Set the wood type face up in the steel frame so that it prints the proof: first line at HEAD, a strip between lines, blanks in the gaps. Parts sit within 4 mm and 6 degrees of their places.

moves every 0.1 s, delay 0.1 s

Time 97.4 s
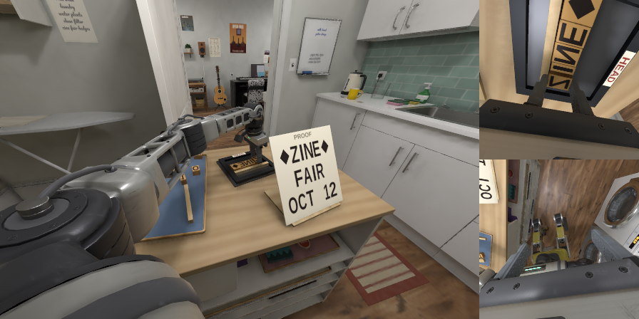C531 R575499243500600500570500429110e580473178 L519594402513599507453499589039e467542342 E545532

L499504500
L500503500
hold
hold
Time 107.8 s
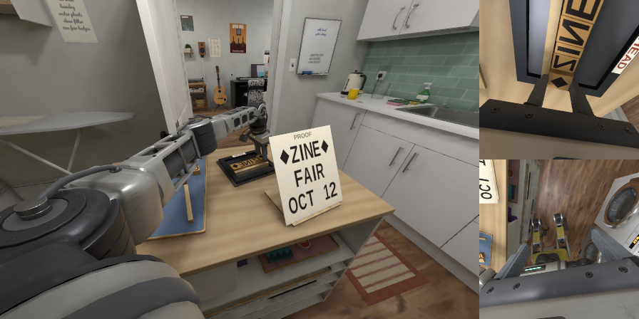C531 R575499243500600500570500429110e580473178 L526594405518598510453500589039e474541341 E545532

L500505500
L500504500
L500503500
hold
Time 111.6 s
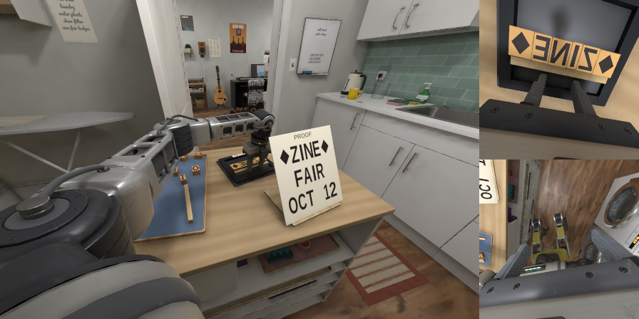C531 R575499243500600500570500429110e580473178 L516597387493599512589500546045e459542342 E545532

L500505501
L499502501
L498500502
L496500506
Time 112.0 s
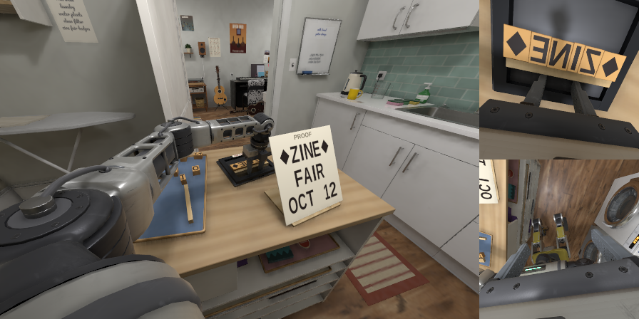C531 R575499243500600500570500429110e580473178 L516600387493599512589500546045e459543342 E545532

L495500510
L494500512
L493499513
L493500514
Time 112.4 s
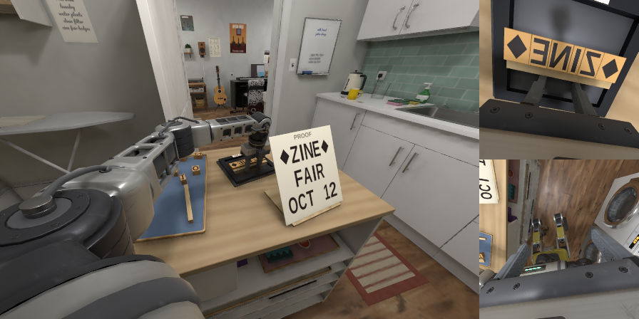C531 R575499243500600500570500429110e580473178 L514600391493599512589500546045e460543342 E545532

L493500515
L493500514
L493500514
L493500513
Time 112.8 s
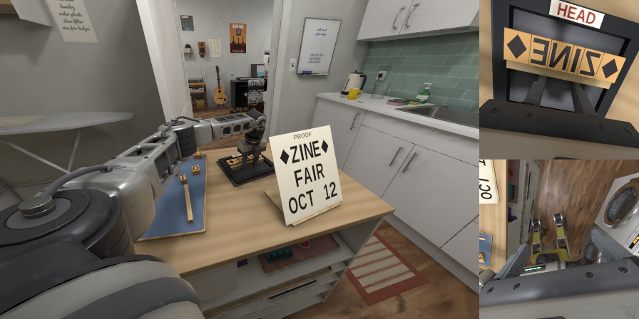C531 R575499243500600500570500429110e580473178 L511600397493599512589500546045e462543342 E545532

L494500511
L496500507
L498499504
L500497501
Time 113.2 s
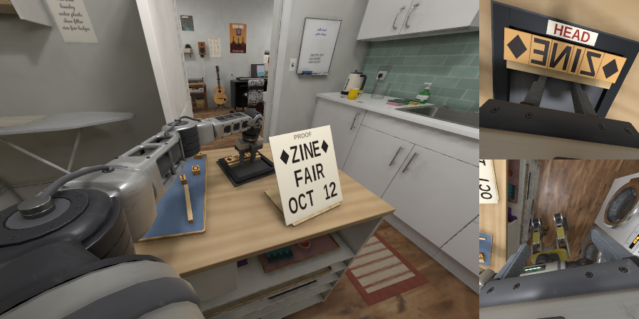C531 R575499243500600500570500429110e580473178 L509600402493599512589500546045e464542342 E545532

L501494499
L501486498
L501480498
L500486499
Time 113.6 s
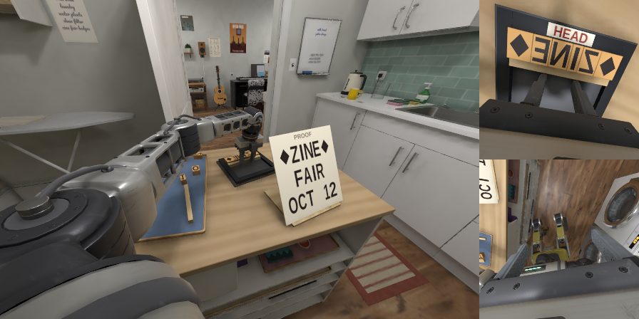C531 R575499243500600500570500429110e580473178 L509597402493599512589500546045e463541342 E545532

L500495500
hold
hold
L498500498500501500500
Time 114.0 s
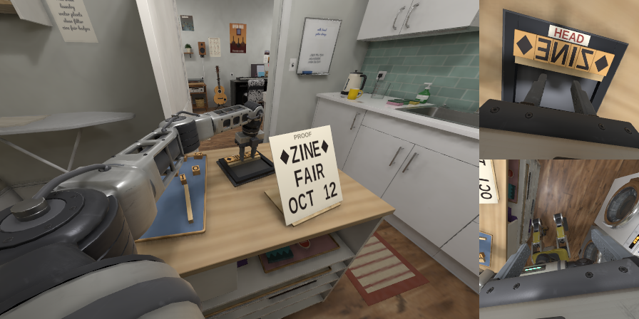C531 R575499243500600500570500429110e580473178 L509593402493599512589500546045e463540342 E545532

L495499497500502500500
L486499493499505499500
L475498488499510499500
L461498481499515499500
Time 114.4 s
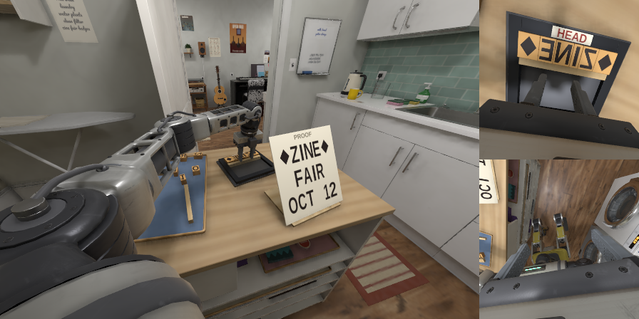C531 R575499243500600500570500429110e580473178 L506593400494599512590500543045e458540342 E545532

L451498475498519499500
L443499471497522500500
L439499468497524500500
L437500467497525500500
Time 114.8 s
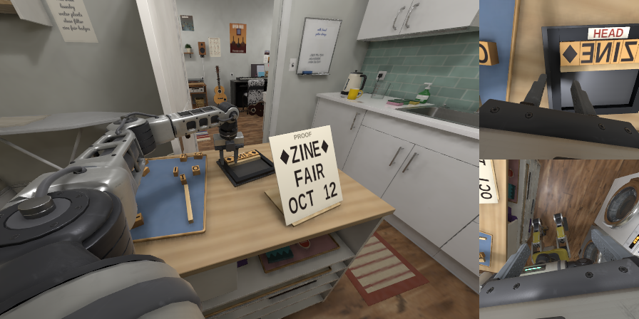C531 R575499243500600500570500429110e580473178 L486592390498599511599500517045e433539336 E545532

L436500467497525500500
L436500468497525500500
L437500468497525501500e457491455
L437500468497525501500e464495453
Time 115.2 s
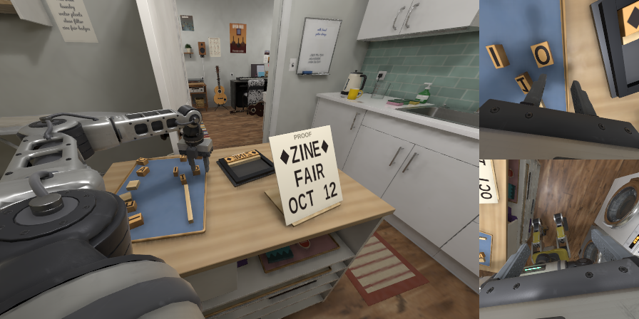C531 R575499243500600500570500429110e580473178 L458592376502600508598500480045e408534319 E545532

L437501468497524501500e469495451
L436501468497524501500e475494452
L438500468497525502500e480493452
L441500470497524502500e485495456
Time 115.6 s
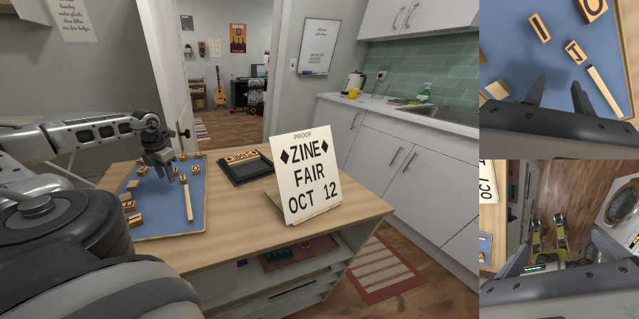C531 R575499243500600500570500429110e580473178 L431592362502600504584500446045e394532298 E545532

L446499473498521502500e490497463
L458500479499517501500
L470500484499512501500
L482500491499507501500
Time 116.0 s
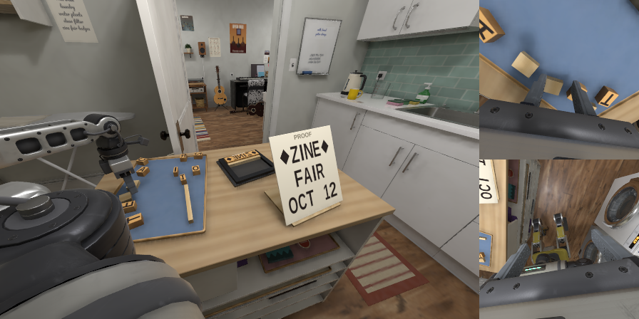C531 R575499243500600500570500429110e580473178 L408592351501600501563500423045e389530281 E545532

L491500496499504501500
hold
L499500500500500500500
hold
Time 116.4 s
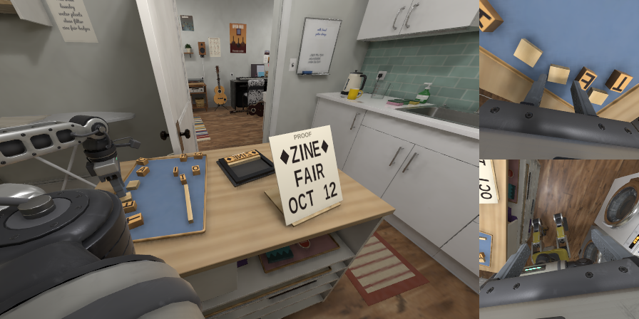C531 R575499243500600500570500429110e580473178 L403592348500600500557500418045e389529278 E545532

hold
L500505501500500500507
L500510501
L500515501
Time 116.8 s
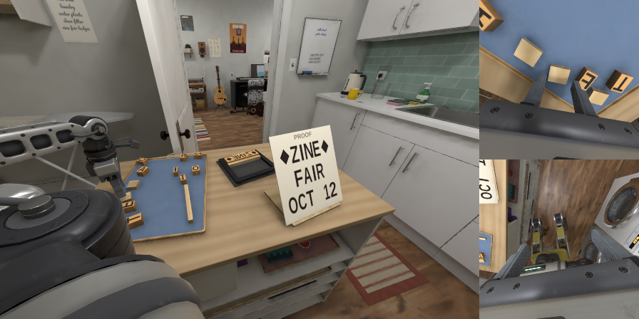C531 R575499243500600500570500429110e580473178 L403593348500600500558500418052e389529278 E545532

L500516500
L500514500
L500509500e500504501
L500504500e500504500
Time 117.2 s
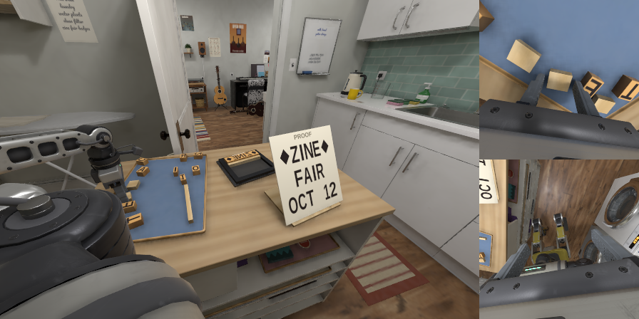C531 R575499243500600500570500429110e580473178 L403599348500600500558500418052e389530279 E545532

Le500502500
hold
hold
L500501500500500500481
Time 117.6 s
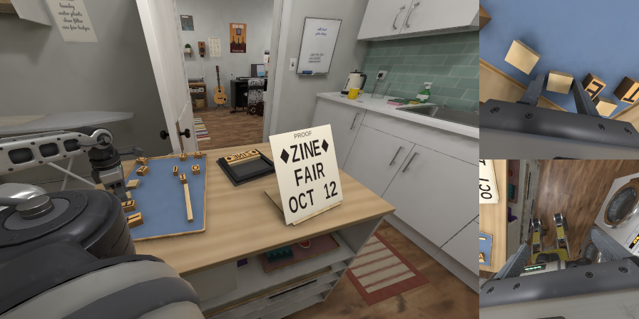C531 R575498243500600500571500429110e580473178 L403599348500600500558500418052e389530279 E545532

hold
L500500500
hold
hold
L500500500500500500494
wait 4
L500495500
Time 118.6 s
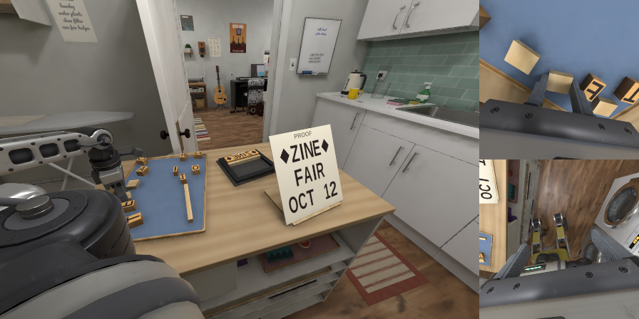C531 R575498243500600500570500429110e580473178 L403600348500600500558500418039e389530279 E545532

L500490500
L500485500
L502481501
L508480503
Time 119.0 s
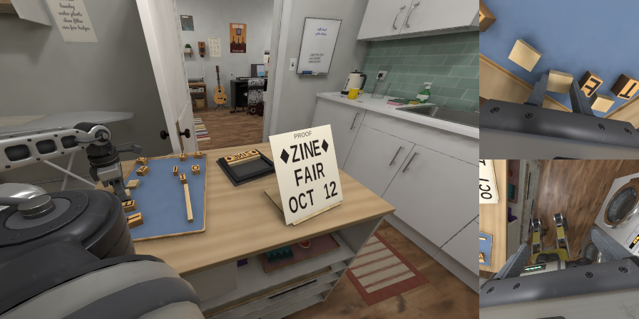C531 R575498243500600500570500429110e580473178 L403596348500600500558500418039e389529279 E545532

L517482507500501500500e501500508
L532489514500502500500e504502522
L546495521500502500500e507503533
L557499524500502500500
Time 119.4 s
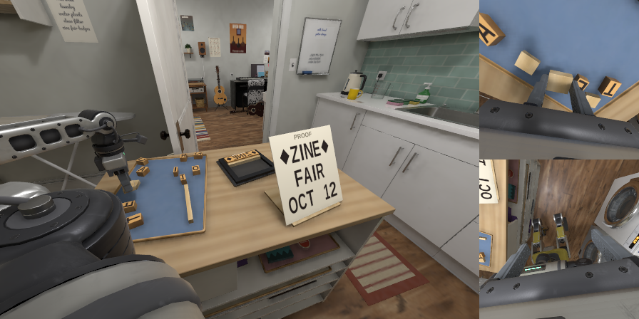C531 R575499243500600500570500429110e580473178 L411589352500600500557500418039e390529283 E545532

L563499527500502500500
L565500528500503500500
L565500529500503500500
L565500528500503500500
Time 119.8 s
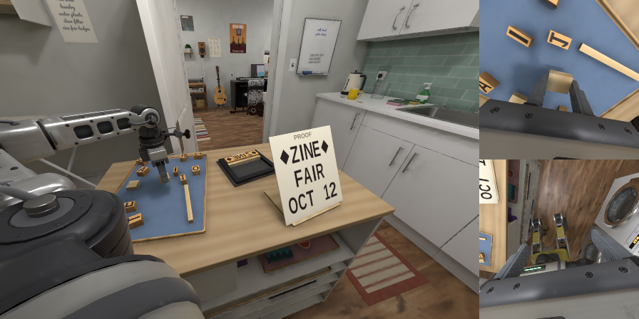C531 R575499243500600500570500429110e580473178 L437589363500600499554500416039e397531303 E545532

L565500528
L565501528501502499500
L565502528501503499500
L564503527501503500500e554509537
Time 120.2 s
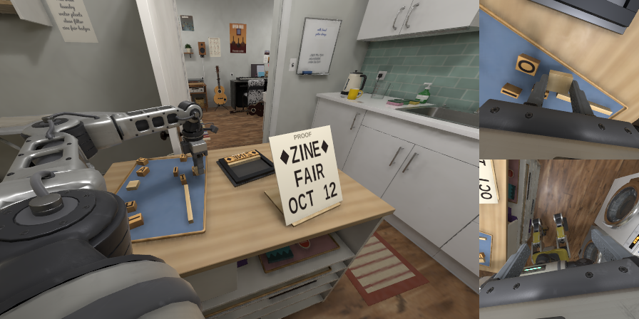C531 R575499243500600500570500429110e580473178 L465589375500600499551499414039e414536325 E545532

L561504526501503500500e557505532
L551504522
L538504517501502500500
L522503511
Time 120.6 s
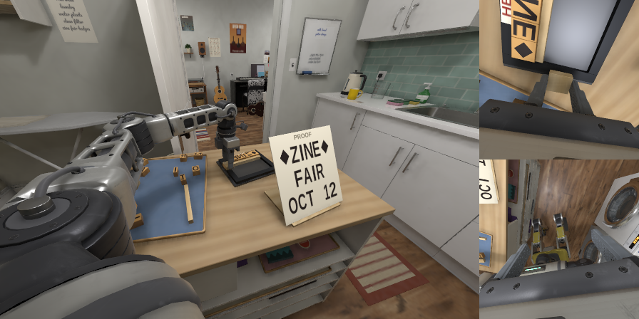C531 R575499243500600500570500429110e580473178 L491591386500600499547499412039e438539338 E545532

L510502506
L503501502
hold
hold
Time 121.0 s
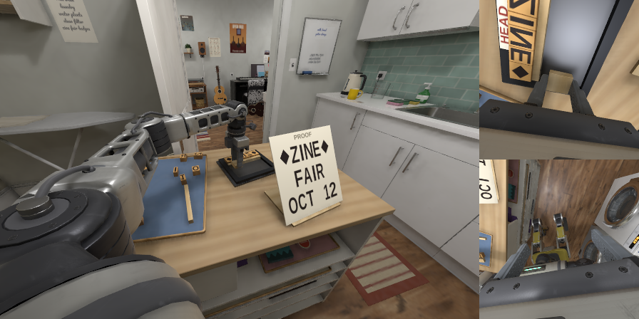C531 R575499243500600500570500429110e580473178 L498592389500600500546500411039e445540340 E545532

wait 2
L500501501
L499503501
L499505501
L499506501
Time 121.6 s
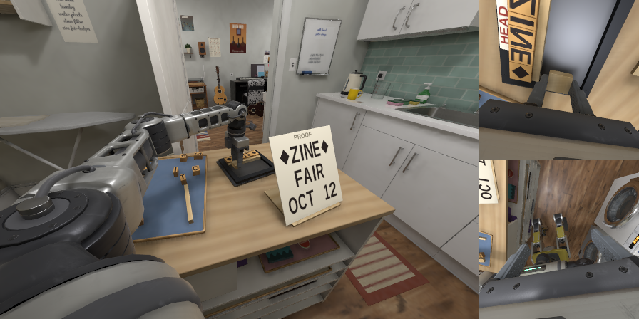C531 R575499243500600500570500429110e580473178 L498592389500600500546500411039e445540340 E545532

L500506500
L500505499
L500505500
L500506500
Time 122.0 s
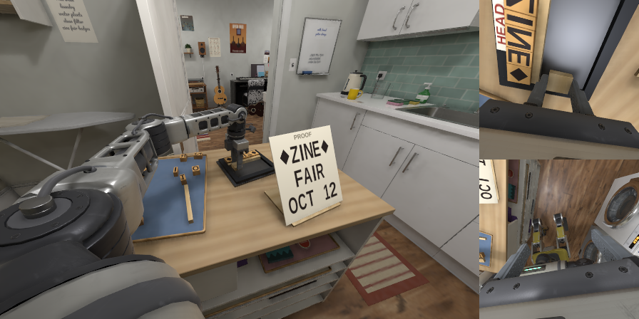C531 R575499243500600500570500429110e580473178 L497595389500600500546500411039e445541340 E545532

L500506500
L499505500
L498505499
L498505499
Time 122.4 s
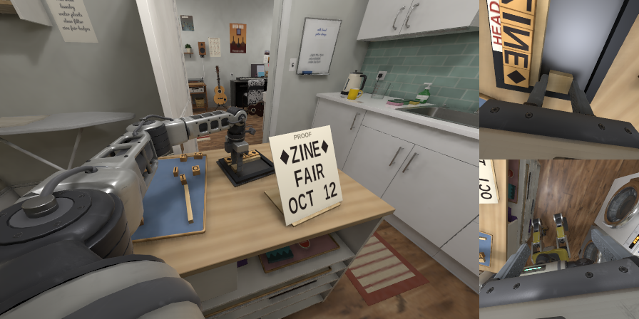C531 R575499243500600500570500429110e580473178 L497597389500600500546500411039e445541340 E545532

L499505499
L500503500
hold
L501500500
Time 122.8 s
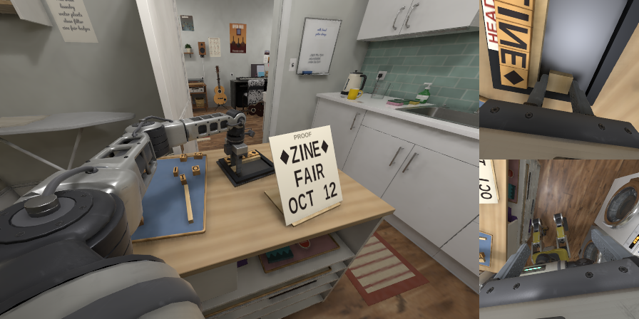C531 R575499243500600500570500429110e580473178 L497599389500600500546500411039e444542340 E545532

hold
hold
L500500500500500500510
L500500500500500500506
hold
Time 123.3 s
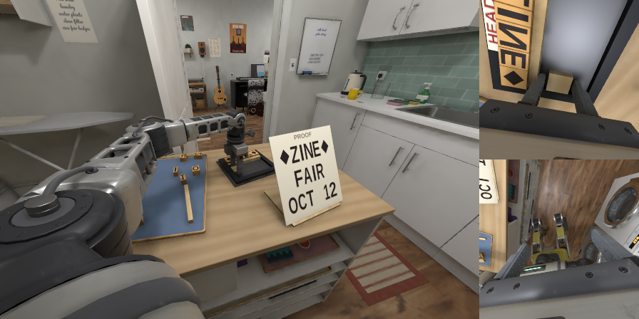C531 R575499243500600500570500429110e580473178 L497599389500600500546500411049e444542340 E545532

hold
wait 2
L500496500
L499492500
L498486499
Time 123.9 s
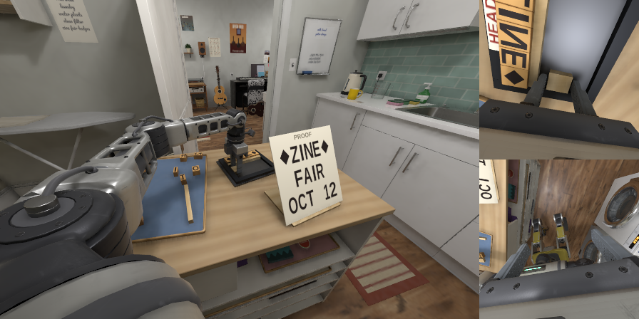C531 R575499243500600500570500429110e580473178 L497598389500600500546500411045e444542340 E545532

L494482496
L485482488499500501500
L474484480
L462489471499499502500
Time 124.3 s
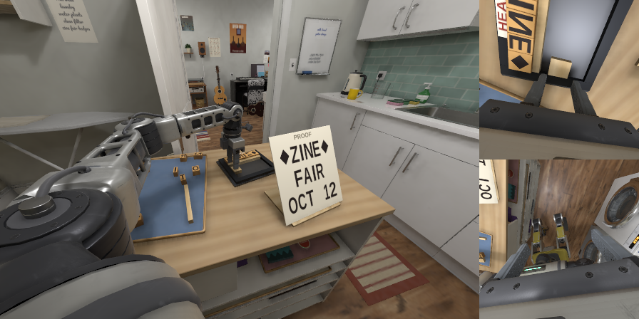C531 R575499243500600500570500429110e580473178 L492591385499600499546500411045e440540339 E545532

L452495464498499503500
L446499458497499504500
L444500456497499504500
L443500456497499504500
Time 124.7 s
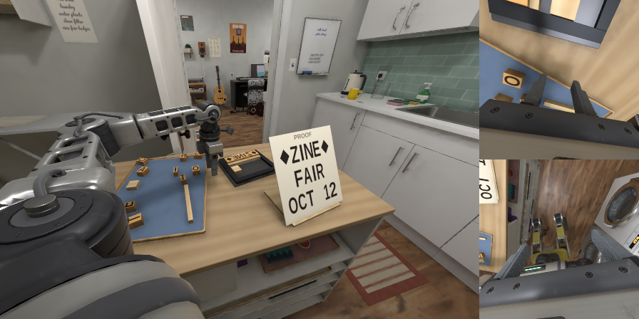C531 R575499243500600500570500429110e580473178 L471589369495600497547500412045e420537329 E545532

L443500456497499503500e456490454
L443500455497499503500e460491448
L443501455497499504500e464490443
L442501456497499504500e471491441
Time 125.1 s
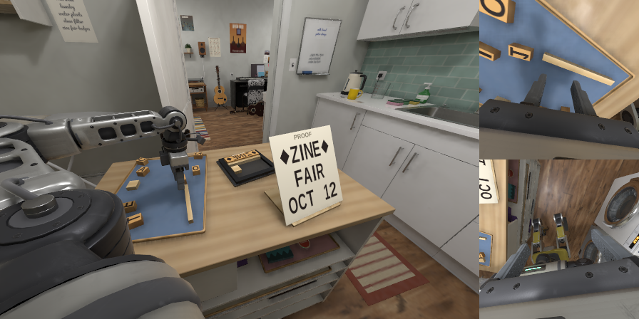C531 R575499243500600500570500429110e580473178 L447588350490599494549500413045e400532309 E545532

L443502456497499504500
L445504457498499503500
L448504460498499503500e490492439
L458504468498499503500
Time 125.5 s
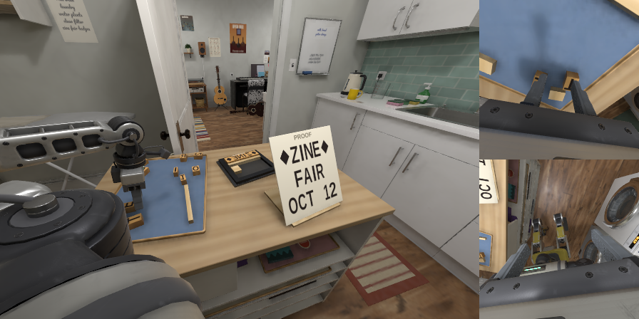C531 R575499243500600500570500429110e580473178 L422590332485599491550500413045e390528281 E545532

L469505476498499503500
L481504486
L490502493
L496501498
